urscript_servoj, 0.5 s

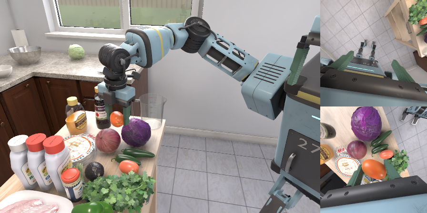R joints -20 131 27 74 -57 79 -22, 528 -495 195, 2 -4 -100, -47 88 -4, 58. L joints 144 0 -64 82 -56 115 -81, 297 -48 418, 0 0 -100, 0 -100 0, 110. Torso joints 458. Camera 744 45 563, -51 -71 -49, -82 58 2
servoj([-0.3567, 2.2938, 0.4764, 1.3001, -0.9940, 1.3778, -0.3866]) # right
rq_move(121) # right
servoj([2.5187, -0.0074, -1.1173, 1.4364, -0.9716, 2.0137, -1.4135]) # left
rq_move(0) # left
set_torso([0.458])

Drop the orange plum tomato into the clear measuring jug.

servoj([-0.2664, 2.2247, 0.4276, 1.3934, -1.0533, 1.3780, -0.3924]) # right
rq_move(126) # right
servoj([2.5192, -0.0091, -1.1170, 1.4377, -0.9707, 2.0127, -1.4114]) # left
